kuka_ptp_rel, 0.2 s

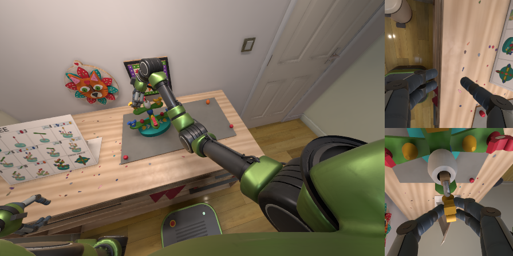R joints -22 53 73 20 -83 -152, 684 146 250, -19 53 -82, -97 -22 9, 12, tips 0 -13 146, 12 15 147, -12 16 147. L joints 75 4 134 56 -107 137, 294 530 121, 26 -1 -97, 97 -3 26, 39, tips 0 29 146, 12 -27 146, -12 -27 146. Torso joints 571. Base. Camera 105 -17 718, 58 -16 -80, -26 -97 0

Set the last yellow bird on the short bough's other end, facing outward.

R: PTP_REL {A1 0.15, A2 -0.18, A3 -0.01, A4 0.42, A5 0.22, A6 -0.31}
R: GRIP(0.0)
